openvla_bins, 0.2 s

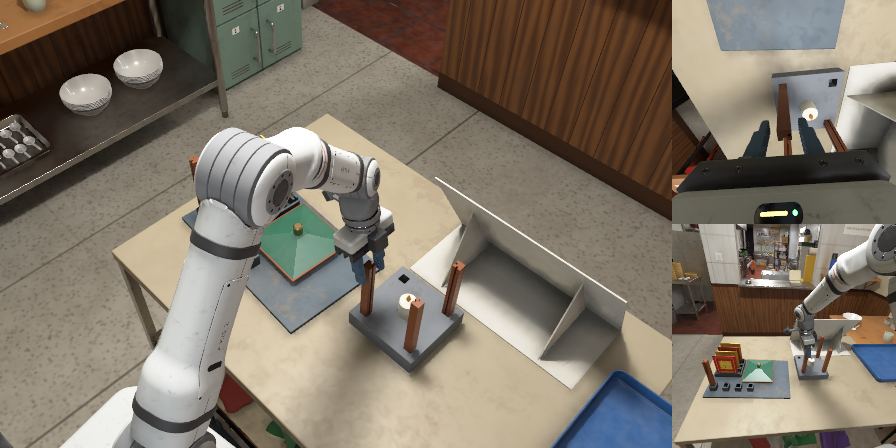R 65 88 1273, 14 75 64, 71 -53 47, 40. Base. Camera 1207, 1 -65 -76

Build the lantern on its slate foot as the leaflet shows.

125 115 116 128 126 126 93 128 128 128
